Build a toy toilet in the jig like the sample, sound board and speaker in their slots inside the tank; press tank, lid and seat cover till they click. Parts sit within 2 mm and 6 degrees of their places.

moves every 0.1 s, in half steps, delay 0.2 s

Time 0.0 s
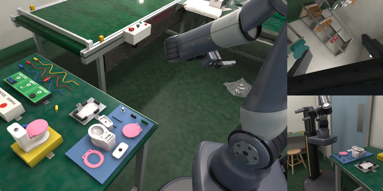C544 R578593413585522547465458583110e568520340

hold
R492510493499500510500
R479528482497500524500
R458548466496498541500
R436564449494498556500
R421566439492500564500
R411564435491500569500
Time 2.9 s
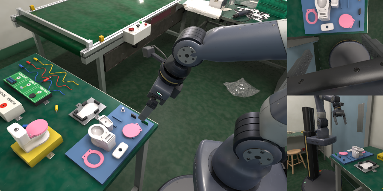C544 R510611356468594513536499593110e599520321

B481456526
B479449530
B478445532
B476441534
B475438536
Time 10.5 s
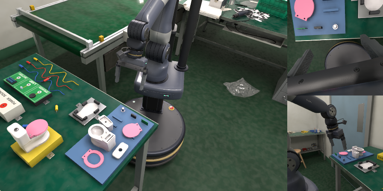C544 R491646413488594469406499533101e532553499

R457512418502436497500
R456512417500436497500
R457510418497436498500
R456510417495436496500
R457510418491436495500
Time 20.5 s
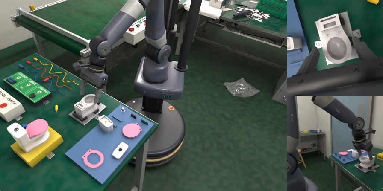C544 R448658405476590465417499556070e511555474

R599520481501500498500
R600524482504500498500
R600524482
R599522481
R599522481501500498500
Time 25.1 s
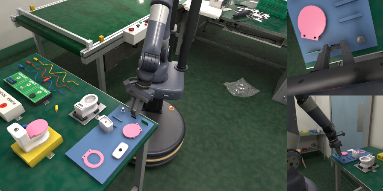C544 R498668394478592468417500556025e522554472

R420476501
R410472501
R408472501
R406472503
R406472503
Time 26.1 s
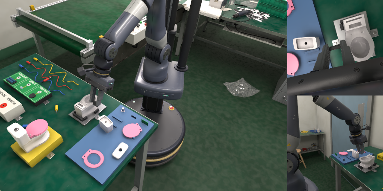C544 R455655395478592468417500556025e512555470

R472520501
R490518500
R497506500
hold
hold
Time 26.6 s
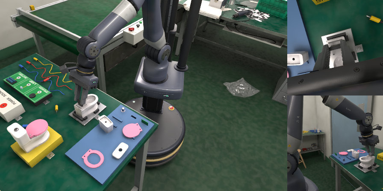C544 R441655395478592467417500555025e505557466

hold
hold
R502498501
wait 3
R502500501
R500504500
R500508500
R500510500
R500512500
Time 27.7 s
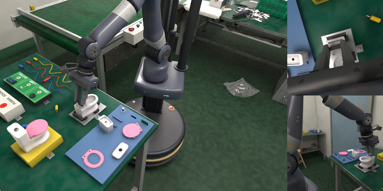C544 R441656395478592467417499555025e505557466

R500512500
hold
hold
hold
R500500503500500500512
hold
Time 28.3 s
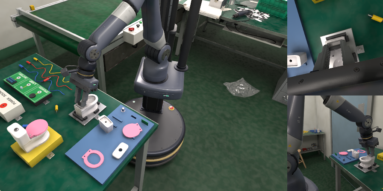C544 R441658395478592467417499555025e504558465

hold
R500500500
R503490500500500500513
R508470499
R528466497
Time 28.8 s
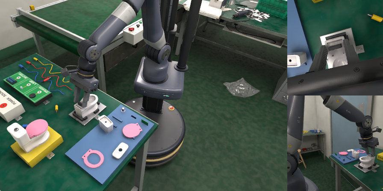C544 R441658395478592467417500555042e504558465

R562486492
R589506491
R594514490
R594516490501500498500
R594518490
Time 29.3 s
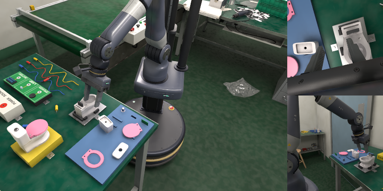C544 R456655393478592467417499555050e511555469

R595516488
R595518488500500500500
R595518488
R594518490
R594516490
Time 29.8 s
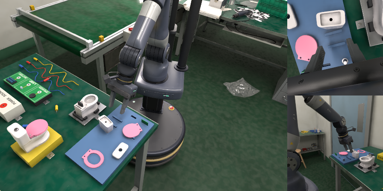C544 R483660390478592468417499555050e519554472

R594516490
R583518491501502498500
R566518493
R543514493
R517508498
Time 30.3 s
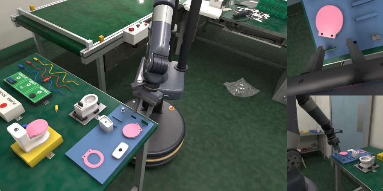C544 R508665387478592468417499556050e524554470

R503502500
hold
hold
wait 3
R499500502
hold
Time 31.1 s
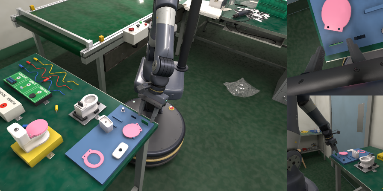C544 R511666387478592468417500556050e525555467

hold
R497512498
R495526496
R497532495
R498530496
R498518499
hold
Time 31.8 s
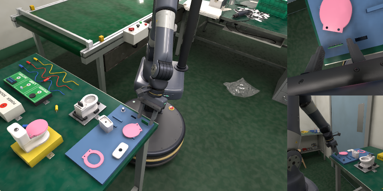C544 R511671386478592468417500556050e525556463

hold
R499498502498500499479
hold
hold
hold
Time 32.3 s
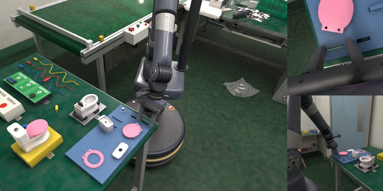C544 R511673385479592468417500556043e525556461

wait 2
R500498500500500500495
R500488500
R500476503
R500474503
R500476500
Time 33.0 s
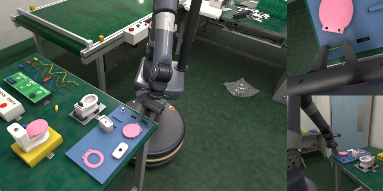C544 R511672385479592468417500556033e525556462

R500484500
hold
hold
hold
R480484502
R458468505
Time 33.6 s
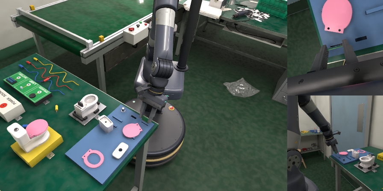C544 R511668386479592468417500556033e525555466

R430466509
R409474510
R399476510
R396474510
R397474511
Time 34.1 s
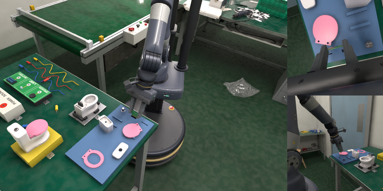C544 R497661387479592468417501556033e522554471

R397476511
R397476511
R397476511
R399476510
R399478510
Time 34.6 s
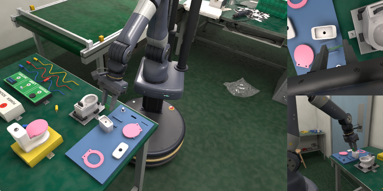C544 R468654390479592468417500556033e516555471

R409486510
R421500510
R451520505
R479534501
R494524501
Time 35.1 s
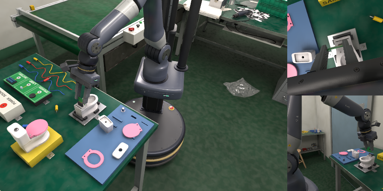C544 R442650393478592468417500556033e506557466

hold
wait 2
R502500501
hold
R502500501
hold
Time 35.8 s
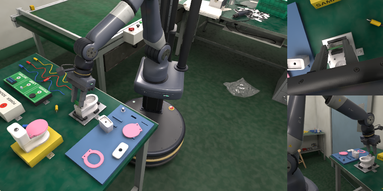C544 R439655393478592468417500556033e503558464

R503500500
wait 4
R500504500500498500500
R500508500
R500510500500498500500
R500510500
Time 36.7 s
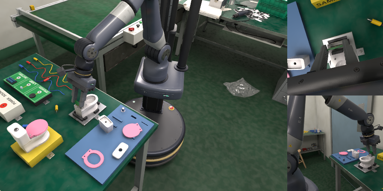C544 R440656393478592468417500556033e503558464

R500512500
R500500500
hold
hold
hold
